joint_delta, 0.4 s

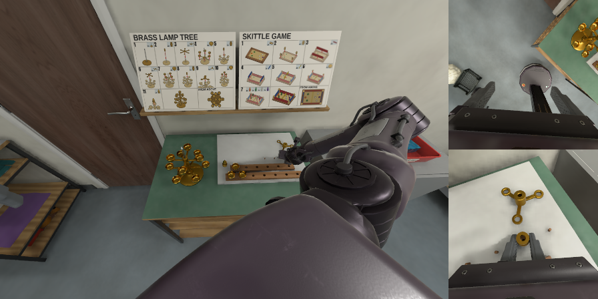R joints 63 89 -128 85 -1 -26 138, 311 -677 36, 36 -50 -79, -81 -58 0, 22. L joints 161 38 -136 111 -81 49 144, 416 231 503, 0 0 -100, 0 -100 0, 110. Torso joints 847. Base. Head -39 50. Camera 114 -51 753, 50 -40 -77, -62 -78 0

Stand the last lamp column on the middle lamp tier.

R511526515522483499480478 L501501500501500500500500 B500500500
